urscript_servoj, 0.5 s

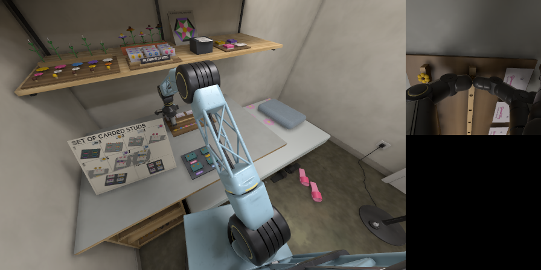R joints -16 46 2 77 -2 54 3, 833 246 804, 4 1 -100, 96 27 5, 0, tips 0 -14 158, 30 116 164, 0 9 159, -30 115 164. Torso joints 344. Base. Camera 19 186 1496, 67 -15 -72, -22 -98 0
servoj([-0.2877, 0.8048, 0.0330, 1.3496, -0.0286, 0.9419, 0.0553])
rq_move(255)
set_thumb([0.000, -0.014, 0.158])
set_index([0.030, 0.116, 0.164])
set_middle([0.000, 0.009, 0.159])
set_ring([-0.030, 0.115, 0.164])
set_torso([0.344])
set_base([0.000, 0.000, 0.0000])

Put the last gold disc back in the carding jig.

servoj([-0.2831, 0.7575, 0.0341, 1.3796, -0.0278, 0.9584, 0.0519])
set_thumb([0.000, -0.013, 0.157])
set_middle([0.000, 0.008, 0.159])
set_ring([-0.030, 0.116, 0.165])
set_base([0.000, 0.000, -0.0001])
